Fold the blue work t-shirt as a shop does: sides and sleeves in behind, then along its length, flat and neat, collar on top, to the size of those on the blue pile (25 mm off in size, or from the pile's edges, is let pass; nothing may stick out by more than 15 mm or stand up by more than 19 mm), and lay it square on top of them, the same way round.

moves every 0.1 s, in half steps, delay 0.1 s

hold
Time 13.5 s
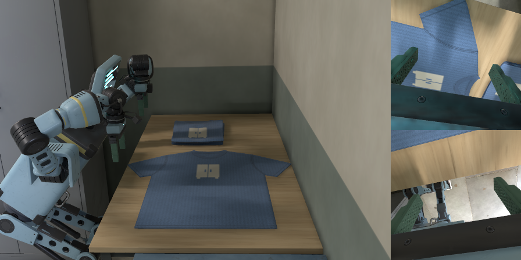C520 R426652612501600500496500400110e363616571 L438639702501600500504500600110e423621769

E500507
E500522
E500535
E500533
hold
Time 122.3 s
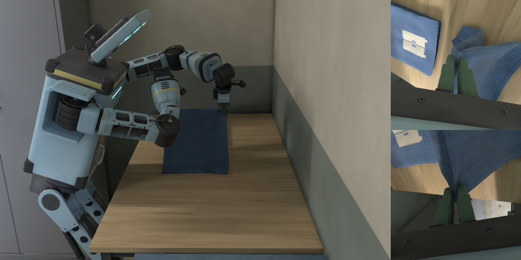C520 R464642711501588548497548412008e469631617 L527641709501588548497548412007e475586740

R501472526508500500500 L501474526510500500500e492480504
R503470526510500500500 L503470526510500498500e492474500
R501472526510500500500 L501472524508502500500e490470500
R501472526508500500500 L501470524508500500500e490474502
R501470526508500500500 L501470526510500500500e492482504
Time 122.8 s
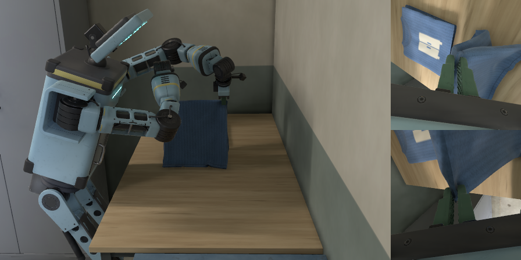C520 R464634719501584554497554416008e469628622 L528633716502584554497554416007e473578741

R501470526510500500500 L501472526508500500500e492486506
R501472518508500500500e502480506 L501472518506500500500e494486502
R500476510506500500500e506476500 L500476510506500500500
R500476506506500500500e506476498 L500476506506500500500
R500476506506500500500e506476498 L500474506506500500500
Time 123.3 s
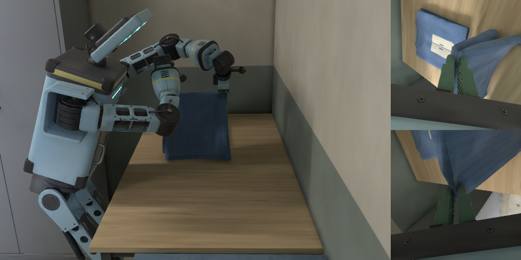C520 R464627724501580560497560420008e469623625 L528625721502580559497559420007e471574742

R500476506 L500476506506500500500
R500476506504500500500 L502476506506500500500
R498474508506500500500e502484502 L502476508506500500500
R500474506506500500500e504476498 L500474506e492478492
R502472504e506466494 L500472504502500500500e488472488
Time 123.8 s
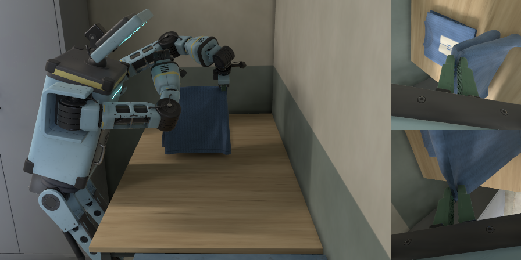C520 R464620726501577563497563423008e470618625 L528619723502577563497563423007e470572740

R500470502e504466498 L500468500e490476488
R500468500e502472502 L502470500
R502466500e502466498 L502468500
R502468500e504456494 L502468500
R502468500e502462496 L502468500
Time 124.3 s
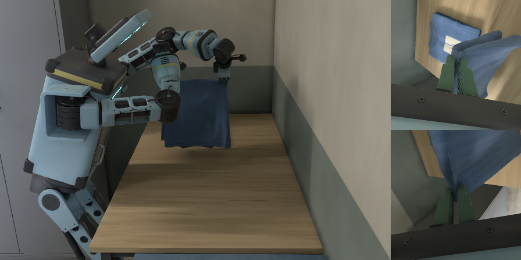C520 R464612727501577564497564423008e471609625 L528611724502577564497564423007e468566738

R500468498 L500470500
R500468500 L500468500
R500482500 L500480500
R500494500
hold
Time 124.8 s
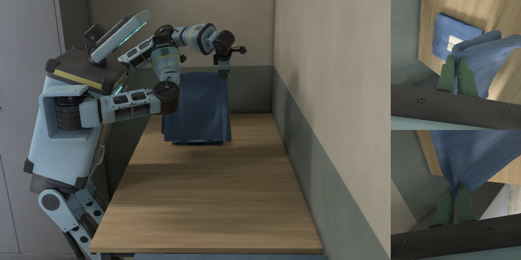C520 R465605726501577564497564423008e471602625 L528603724502577564498564423007e467564736

hold
hold
L500500500
hold
hold
hold
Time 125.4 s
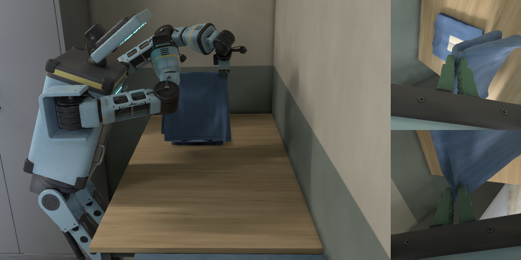C520 R465604726501577564497564423008e471602625 L529603724502577564498564423007e467564736

R498498500
hold
hold
R500500500
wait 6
R500502486496500500500 L500502486496500500500
R499506470490500498500 L499504470490500500500
R497506464488500498500 L499506462488500500500
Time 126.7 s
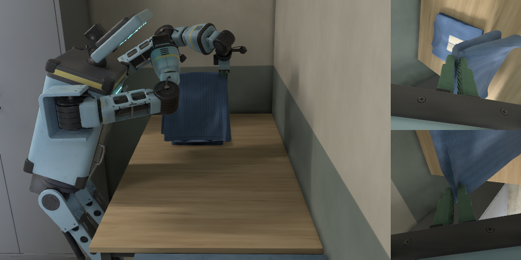C520 R465605726501578563497563423008e471602624 L529603723502578563498563422007e467564736

R497506462486502500500 L497506464488500500500
R497506464486502500500 L497506466488500500500
R497506466486500500500 L497506466488500500500e502498486
R499506464488500500500 L497506464486502500500
R499506462488500500500 L497504462486500500500
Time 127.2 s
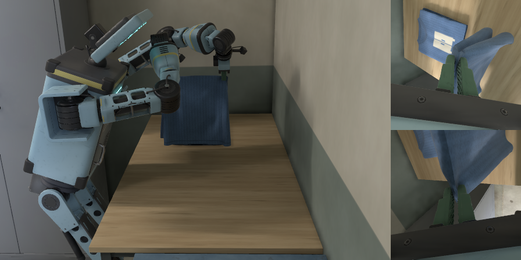C520 R464606716502585553497553415008e472599621 L528605713502584554497554416007e468565733

R497506464486500500500 L499504464488500500500
R497506466486500500500 L499506466488500502500
R499508466488500500500e503480474 L499508466488500500500
R499510466488500500500e503472468 L499510466488500500500
R499510464490500500500e503480472 L497510464488500500500
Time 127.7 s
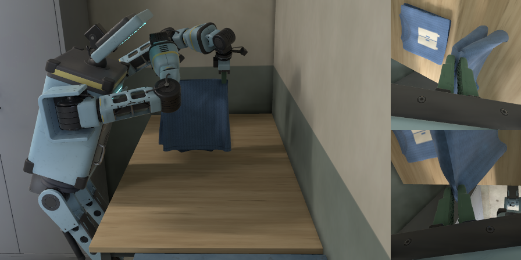C520 R463608706502590543497543410008e473597616 L528607703502590543497543410007e469566730

R497512466490500500500 L497512466490500500500
R499512466488500500500 L499512466488500500500
R499510466488500502500 L499510466488500500500
R499510466488500502500 L499510466490500500500
R499512466490500500500 L499512464490500500500
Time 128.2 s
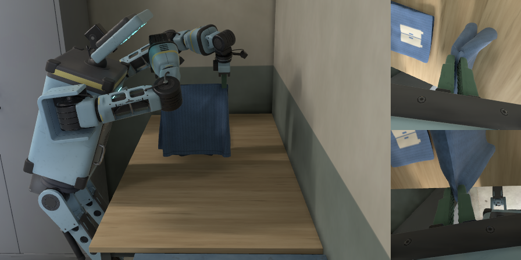C520 R463611697501594534497534406008e474594610 L527610694501594533497533406007e470568728

R499512464490500500500e499484476 L499512466488500500500e502502488
R499510464488500500500e497470472 L499510466488500500500
R497510466488500500500e497478476 L499508466488500500500
R497512466490500500500e499492480 L499512466488500500500
R499512468490500500500e499488476 L499512468490500500500
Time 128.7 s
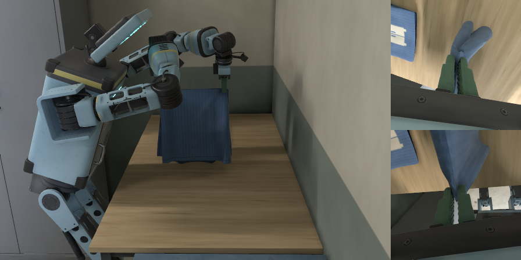C520 R462614687501597524497524403008e474590604 L527613684501597524496524403007e471570725

R499510470490500500500e495472476 L499512470490500500500
R499510472490500500500 L497510472490500500500
R499510472490500500500 L497510472490500500500
R499512472490500502500 L499512472490500500500
R499510470490500502500e495484482 L501510470490500500500
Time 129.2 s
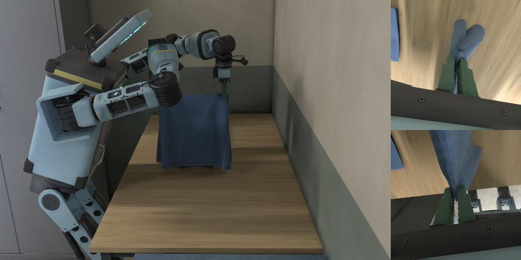C520 R462618679501599515497515401008e473587598 L526616676501599515496515401007e472572723

R499510470490500500500e493474476 L499510470490500500500
R497508470492502500500e493478478 L497510470492500500500
R497508470490500500500 L499508472492500500500
R499502470490500500500 L501500470490500500500
R499504470490500500500 L499506470490500500500
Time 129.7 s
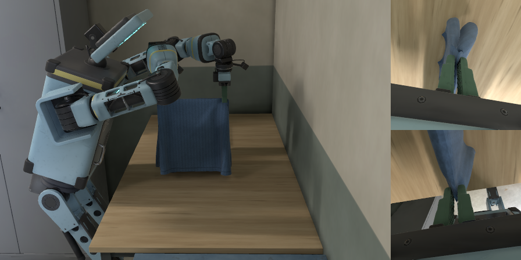C520 R462620671501600506496506400008e472583593 L526619668501600507496507400007e473574720

R499504470490500500500e493484482 L497504470490500500500
R499502470490500500500e491478480 L499502470490500500500
R499500470492500500500e489474478 L499500468490500500500
R497504470490500500500e491480482 L499506470490500500500
R499502470490500500500e491482484 L499502470490500500500
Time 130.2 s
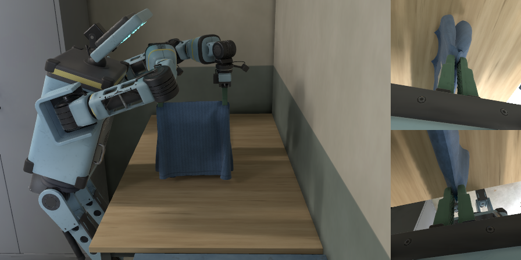C520 R462622663500600498497498400008e470579588 L526620660500600498496498400006e474577717

R499502470490500500500e491478482 L499500470490500500500
R499504468490500502500e489482482 L499504470490500500500
R497502470492500500500e491486482 L499502470490500500500
R497502470492500500500 L499500470490500500500
R499500470490500500500 L499502468490500500500
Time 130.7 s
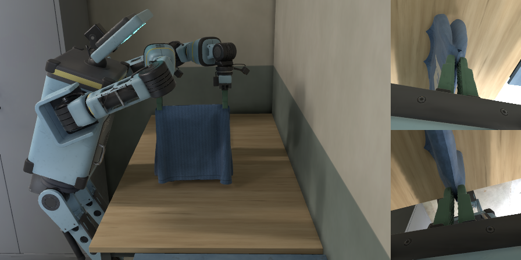C520 R461623655500599489497489401008e468575583 L526621652500599489496489401006e474579715

R499502470490500500500e492488486 L499504468490500500500
R499502470490500500500e486476486 L499502470490500500500
R497502470490500500500e485476484 L499502470490500500500
R497500470490500500500e488480486 L499500470490500500500
R499502470490500502500e490486488 L499502472492500500500
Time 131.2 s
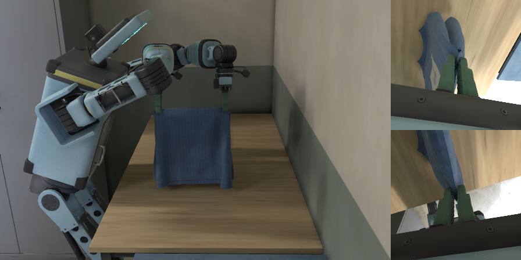C520 R461623646500598480497480402008e465571580 L525621643499598480496480402006e474581711

R499502482e492488492 L499502482
Re498496498 L500502494498500500500
hold
L500502502
hold
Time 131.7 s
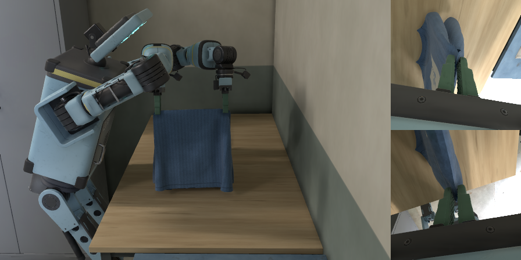C520 R461623642499597476497476403008e463568578 L525622639499597476496476403006e474581709

hold
L500496500
R500500500
L500498498
hold
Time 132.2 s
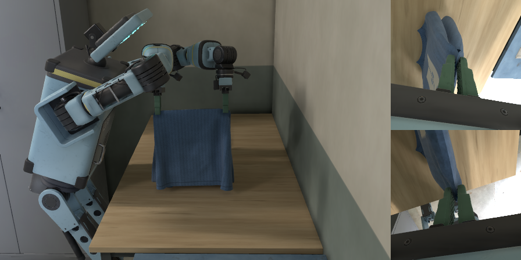C520 R461623642499597476497476403008e463569578 L525622639499597476496476403006e474581709

hold
hold
hold
hold
hold
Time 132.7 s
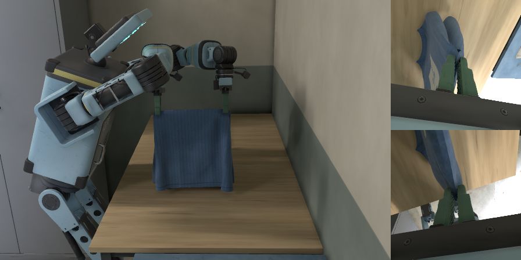C520 R461623642499597476497476403008e463569578 L525622639499597476496476403006e474581709

hold
hold
hold
hold
hold
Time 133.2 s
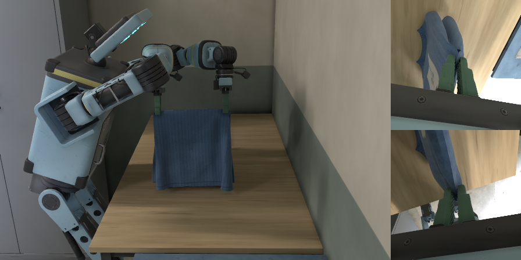C520 R461623642499597476497476403008e464569578 L525622639499597476496476403006e474581709

hold
hold
hold
hold
hold
hold
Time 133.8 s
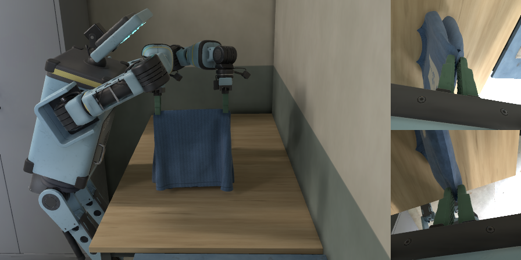C520 R461623642499597476497476403008e463569578 L525622639499597476496476403006e474581709

hold
hold
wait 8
R500506502 L500506502
R500512502502502500500 L500514504502500500500
R500516502504502500500 L500518506
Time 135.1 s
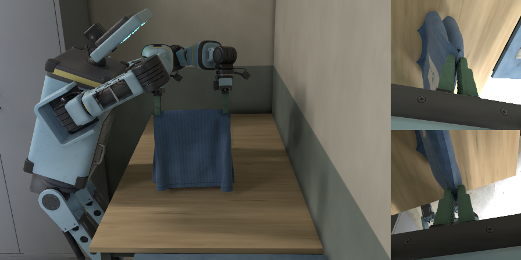C520 R461624643499597476497476403008e464569578 L525623639499597476496476403006e474582709

R502516502504500500500 L498516504502500500500
R500516504 L500514504502500500500
R500514506502500498500 L500514506504500500500
R500514510506500498500 L500516512504500500500
R501516516508500500500 L499516516506500500500
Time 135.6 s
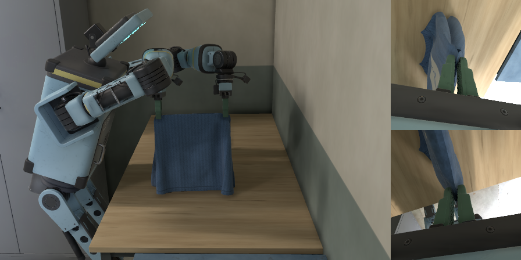C520 R461629644500598479496479402008e465571577 L525627641499598480496480402006e475583710

R501516520506500500500 L501516520506500500500
R501514520506500500500 L501514520506500500500
R501514520506500500500 L501514522508500500500e498494510
R501514520508500500500 L501514520508500500500
R501514520508500500500 L501514520506500500500
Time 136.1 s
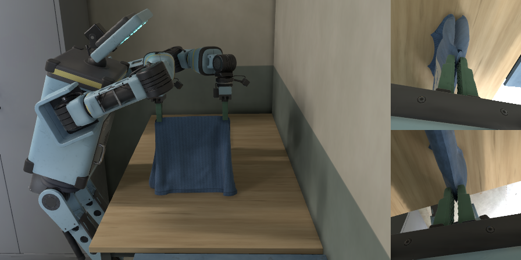C520 R461633649500599486496486401008e466574579 L525631647500599486496486401006e476584713

R501514520506500500500 L501514520506500500500
R501518516506500500500 L500518514506500500500
R500520508506500500500 L500520508506500500500
R500522504504500500500 L500522504
R500520504504500500500 L498522504504500500500
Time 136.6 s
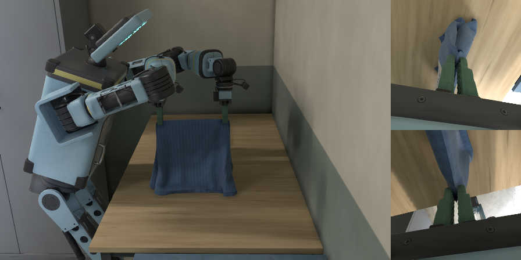C520 R461637653500600492496492400008e468578580 L525636650500600491497491400006e476584715

R500520506506500500500 L500520506506500500500
R500520506 L500518506
R500522506504500500500e502506502 L500520504504500500500
R500520506504500500500 L500520506504500500500
R500512504 L500512504
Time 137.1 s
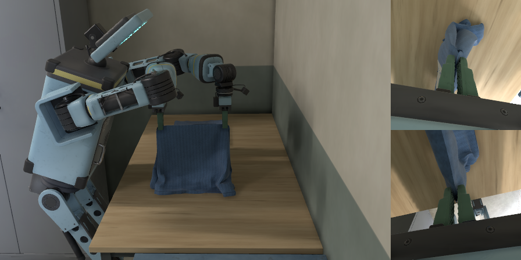C520 R462643655500600496496496400008e469581580 L525642652500600495497495400006e477587715

R500504500502500500500 L500506502502500500500
hold
hold
hold
hold
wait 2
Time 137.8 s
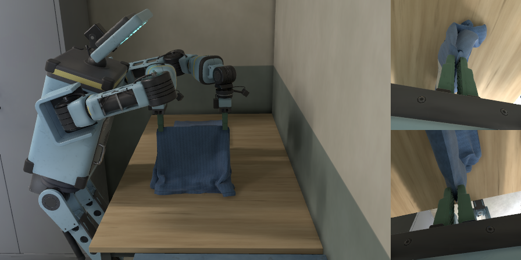C520 R462644655500600497496497400008e469581579 L525643652500600496497496400006e477588714

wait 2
R496506498 L488506496500500502500
R494514494500500502500 L474514495502502504500
R492518492502500502500 L470516495502502506500e500500506
R492518492 L470516495502500506500e500498504
R492516492502500502500 L470516493e500498506
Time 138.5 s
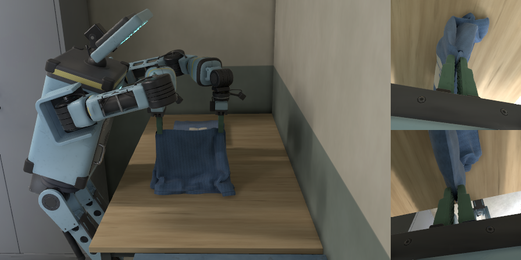C520 R460647654499600498496498400008e469583578 L521646651497600498496497400006e477588715

R492516494 L470516495500500506500e502504506
R492518494502500502500 L470516495502500506500e502506502
R492518494 L472518495502500506500e502506500
R492516494 L472516493e500500504
R492516492502500502500 L470516495500500506500
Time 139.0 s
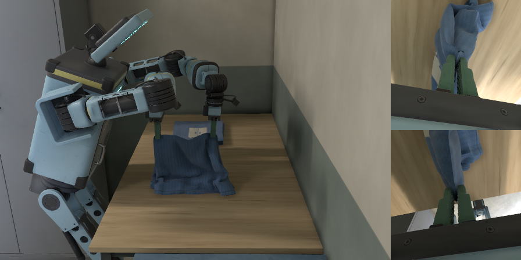C520 R458652652498600499496499400008e470586576 L512650650493600499496499400006e477588716

R492516494 L470514495502502506500
R492518494502500502500 L470516495502502506500
R490522496500500502500 L468522495500500506500
R488526498 L468526499500500506500
R486528500500500502500 L468528501500500506500
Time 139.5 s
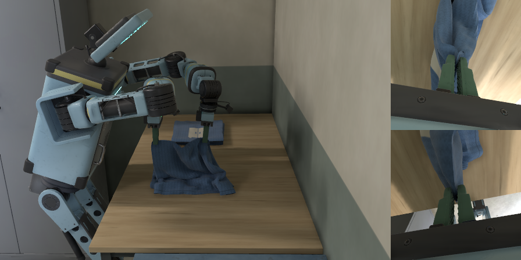C520 R455657650496600500496500400008e470589574 L504656648488599500496499400006e478590717

R486528500 L468528501500500506500
R486528498500500502500 L466528499e502506506
R486528498 L466528499500500504500e500502506
R486528500 L468526501500500506500
R488528500500500502500 L468526501500500508500
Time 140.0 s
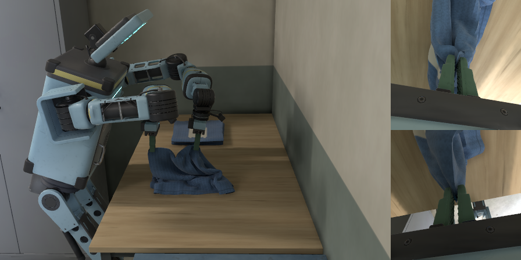C520 R452665650495600500496500400008e471594576 L495663649484599500496500400006e478593719

R486530498 L466530499500500506500
R486528498 L468528499500500506500
R486528500 L466528501500500506500
R488526500500500502500 L468526501500500506500
R492516500 L482516501
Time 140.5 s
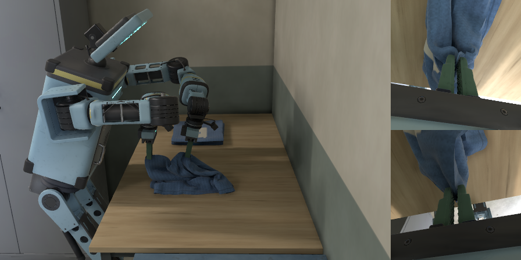C520 R448673650494600500496500400008e472599577 L486671649478597500496500400006e479597721

hold
hold
hold
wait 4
R500510500 L494510500
R498522500e502508502 L490522500e500506496
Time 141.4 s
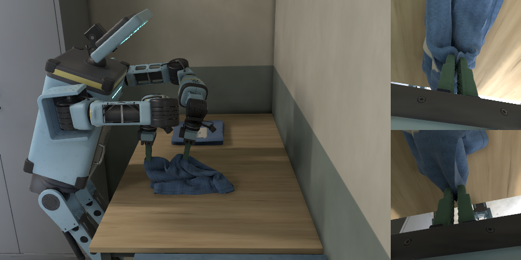C520 R447674650493600500496500400008e473601578 L485673649477597500496499400006e479599721

R496526500500500502500e502512504 L488528500500500502500e500508496
R496526500e502514502 L486526500500500502500
R496526500 L486526500
R496526500 L488526500500500502500
R496526498500500502500 L488526500500500504500
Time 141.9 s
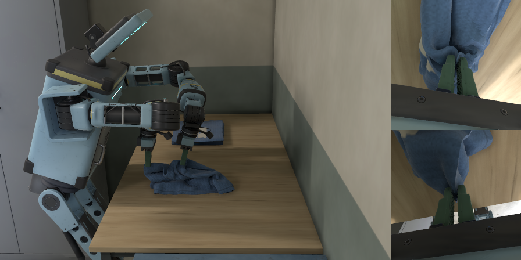C520 R446681650492600500496500400008e473604579 L482680649476597501496500400006e479601720

R496524500500500502506 L488524500502500502507
R498514500 L492516500
L496506500500500500500
R500500500
hold
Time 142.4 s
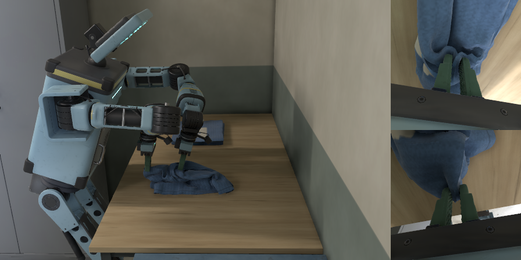C520 R446686650491600500496500400014e473608579 L480684649475597501496500400013e479604720

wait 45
R500500500500500500513 L500500500500500500513
hold
hold
hold
R500500500500500500513 L498502500500500500514
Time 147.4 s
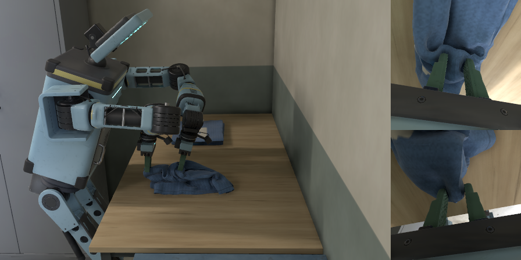C520 R446686650491600500496500400027e473608579 L480684649475597501496500400026e479604720

hold
R500502500
hold
hold
hold
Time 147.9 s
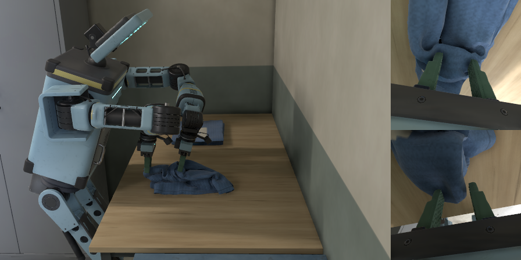C520 R446686650491600500496500400040e473608579 L479684649475597501496500400040e479605720

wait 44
R500496500 L500498500
R502482500 L504482500
R506468500500500498503 L506466500500500498500
R508460500 L508460500500500496500
R506460500500500498500 L508460500500500496503e498470504
R508460500 L508458500500500496500e498468502
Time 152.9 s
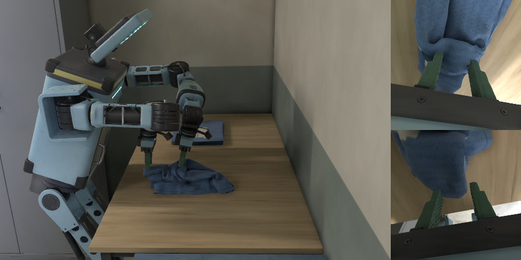C520 R447680650492600500496500400043e473604578 L480678649476597501496500400040e479601721

R508460500500500498500 L508460500500500496504e498472504
R508460500e496466496 L508460500e498476504
R506462500500500498500 L508462500500500498500
R504476500 L504476500
R500492500
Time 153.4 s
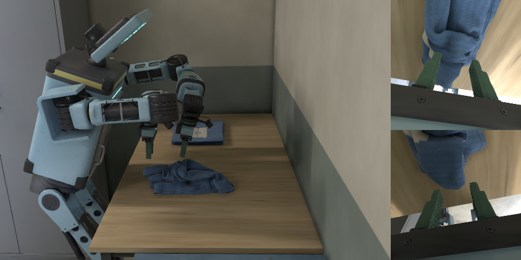C520 R449669650494600500496500400043e472596577 L483667649479598501496500400044e479594722

R500500500 L500500500
hold
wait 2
L500502500
hold
hold
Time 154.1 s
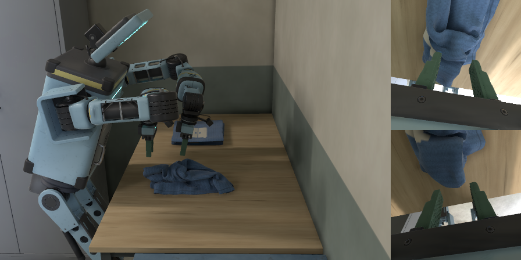C520 R449668650494600500496500400043e472596577 L483667649479598501496500400044e479593722

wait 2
R502500500500498500500 L500500502
R504500498500496500500 L502500504500498498500
R508500494500494500500 L504500506500494498500
R512500492500492498500 L506500508502492500500
R516498489502490498500 L508500512502488500500
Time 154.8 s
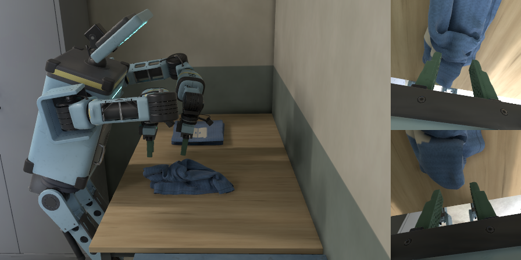C520 R450668649495600500500500400043e472596576 L483667650480598500499500400044e479593723

R520498487502486500500 L513500516502486498500
R524498485500482500500 L515500520502482498500
R525500483500480500500 L515500522502480498500
R529498481500478500500 L517498525502478498500e497488522
R531498477500476500500 L519498527502476498500e497486522
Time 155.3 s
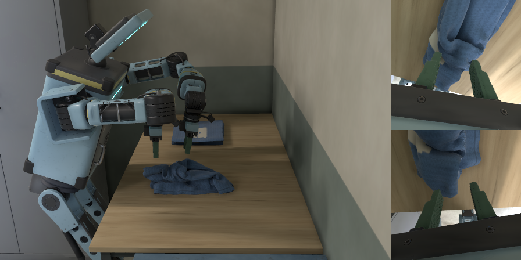C520 R456668646495600500515501401043e470596571 L487667655482598499515502401044e478593727

R535498475502474500500 L521498527502474498500
R537500475502472500500 L521502531504472498500
R541496475502468498500 L525498533504470496500
R543498473502468498500 L525498535504468496500
R545498471500466498500e487494476 L525498535504466498500
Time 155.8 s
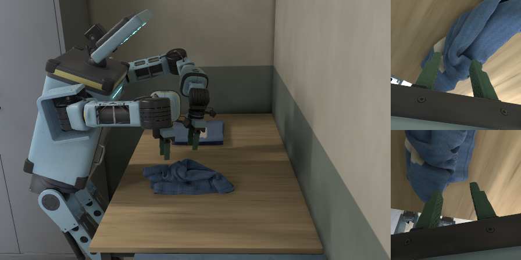C520 R467667639496600500541502409043e467596563 L493666663485599497541503409044e477590734

R545498471500466498500 L525500537504466498500
R545496471502466498500 L527500537504466496500e493488524
R547498468502464500500 L527500539504466496500e491484526
R549496468502464500500 L527496539504466496500
R547496470502464498500 L527498537504466498500
